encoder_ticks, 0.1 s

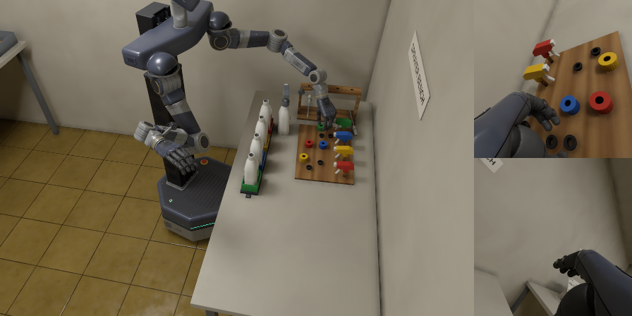R joints 19 31 65 121 52 -93 -51, 381 -498 309, 74 -20 -65, 62 -17 76, 96, tips 15 -12 123, 21 106 124, 4 106 125, -13 107 122, -28 104 102. L joints 41 77 -96 58 97 -43 -25, 644 220 81, 0 0 -100, -80 60 0, 37, tips 15 -21 124, 24 -73 125, 6 -72 125, -10 -40 66, -22 -39 60. Torso joints 538. Base. Camera 1036 -1242 1331, -37 61 -71, 87 50 -3
2265,2397,2791,3427,2634,995,1466,96,15,-12,123,21,106,124,4,106,125,-13,107,122,-28,104,102,2509,2920,952,2710,3153,1558,1760,37,15,-21,124,24,-73,125,6,-72,125,-10,-40,66,-22,-39,60,538,0,0,2048

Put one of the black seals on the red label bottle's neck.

2265,2397,2791,3427,2634,995,1467,96,15,-12,123,21,106,124,4,106,125,-13,107,122,-28,104,102,2509,2928,926,2723,3120,1594,1854,37,14,-22,124,24,-73,125,6,-72,125,-10,-41,65,-21,-39,60,538,0,0,2048
